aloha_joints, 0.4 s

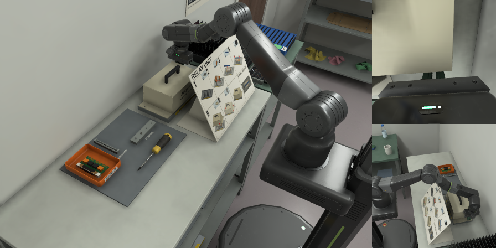R joints 17 75 36 4 70 -108, 728 -261 42, -1 7 -100, 100 -2 -1, 7. Torso joints 527. Base. Camera 74 901 934, 34 -66 -68, -87 -50 5
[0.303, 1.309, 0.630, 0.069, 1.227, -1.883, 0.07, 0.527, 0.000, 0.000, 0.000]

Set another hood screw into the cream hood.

[0.303, 1.301, 0.631, 0.068, 1.233, -1.881, 0.18, 0.527, 0.000, 0.000, 0.000]
